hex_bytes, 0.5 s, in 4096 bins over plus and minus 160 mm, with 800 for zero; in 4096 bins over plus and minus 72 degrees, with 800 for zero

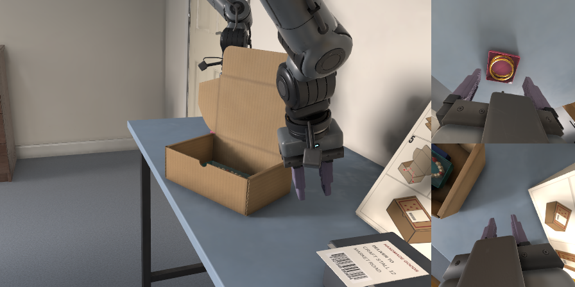R 184 298 636, 23 94 25, 97 -24 1, 34. L 56 311 1171, -1 100 -1, -32 -1 -95, 94. Base. Camera 382, 2 33 94, 100 -5 0

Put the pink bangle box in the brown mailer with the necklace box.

800800800800800800A3F8037EB8D280080080000B800800800
